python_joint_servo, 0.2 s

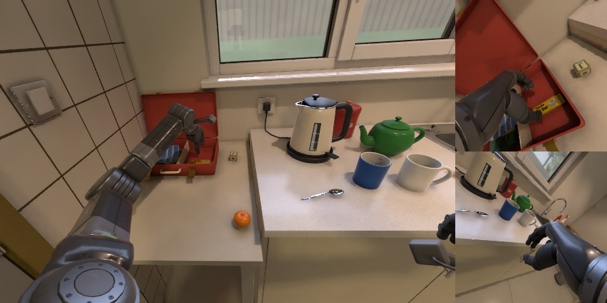R joints 95 40 -82 131 33 -89 83, 486 -80 1023, 42 5 -91, 90 10 42, 20, tips 15 29 124, 23 64 125, 6 65 125, -10 40 66, -21 39 60. L joints 52 65 -20 69 45 -75 27, 527 654 939, 3 3 -100, -77 -63 -4, 57, tips 15 -11 124, 23 -83 125, 6 -83 125, -10 -41 66, -21 -39 59. Torso joints 243. Base. Head 43 28. Camera 103 64 1353, 60 59 -53, 67 -74 -6
right.servo_j([1.650, 0.696, -1.428, 2.291, 0.580, -1.548, 1.443])
right.gripper.move(0.020)
right.move_thumb(0.015, 0.029, 0.124)
right.move_index(0.023, 0.064, 0.125)
right.move_middle(0.006, 0.065, 0.125)
right.move_ring(-0.010, 0.040, 0.066)
right.move_little(-0.021, 0.039, 0.060)
left.servo_j([0.903, 1.140, -0.346, 1.210, 0.777, -1.305, 0.472])
left.gripper.move(0.057)
left.move_thumb(0.015, -0.011, 0.124)
left.move_index(0.023, -0.083, 0.125)
left.move_middle(0.006, -0.083, 0.125)
left.move_ring(-0.010, -0.041, 0.066)
left.move_little(-0.021, -0.039, 0.059)
torso.move(0.243)
base.move(0.000, 0.000, 0.000)
head.move(0.744, 0.496)

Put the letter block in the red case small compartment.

right.move_middle(0.006, 0.064, 0.125)
right.move_little(-0.021, 0.040, 0.060)
left.servo_j([0.951, 1.111, -0.362, 1.197, 0.755, -1.314, 0.452])
left.gripper.move(0.058)
left.move_thumb(0.015, -0.010, 0.124)
left.move_index(0.023, -0.084, 0.125)
left.move_ring(-0.010, -0.041, 0.065)
head.move(0.743, 0.497)
